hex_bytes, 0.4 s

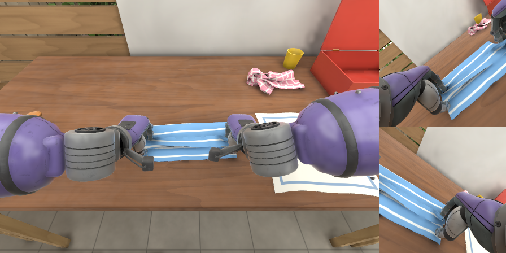R 114 402 292, 1 99 17, 3 -17 98, 26, tips 15 26 124, 21 67 125, 4 67 125, -12 68 121. L -121 402 290, 2 98 20, -11 20 -97, 26, tips 15 -26 124, 21 -68 126, 4 -67 125, -13 -68 122. Base. Head 0 49. Camera 428, 0 75 66, 100 0 0

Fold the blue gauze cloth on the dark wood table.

8066FF7F58EF81D7D9BA88008008008008008008008008008008008008249067EA6FC80C7FBBA8800800800800800800800800800800800800800800800800800
